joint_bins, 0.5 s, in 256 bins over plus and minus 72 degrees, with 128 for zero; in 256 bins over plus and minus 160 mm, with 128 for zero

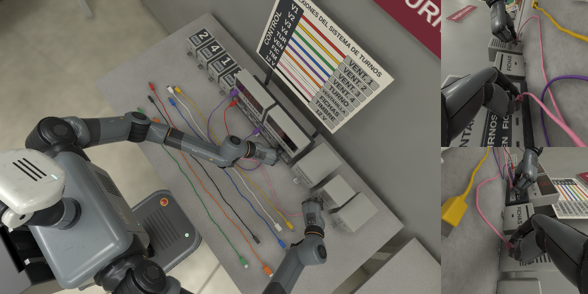R joints 28 65 -61 69 9 26 11, 660 -372 864, 71 -3 -71, 30 92 26, 0, tips 15 36 123, 24 56 125, 6 45 63, -14 43 57. L joints 40 11 -62 64 -13 -21 15, 664 -119 865, 70 2 -71, -27 93 -24, 0, tips 14 -36 122, 24 -56 124, 6 -45 63, -14 -43 57. Torso joints 714. Base. Camera 289 -247 1982, 18 24 -95, 80 -60 0

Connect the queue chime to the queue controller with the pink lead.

133 125 123 121 127 131 131 0 128 128 128 128 128 128 128 128 128 128 128 128 129 126 129 122 128 132 128 1 128 128 128 128 128 128 128 128 128 128 128 128 128 128 128 128
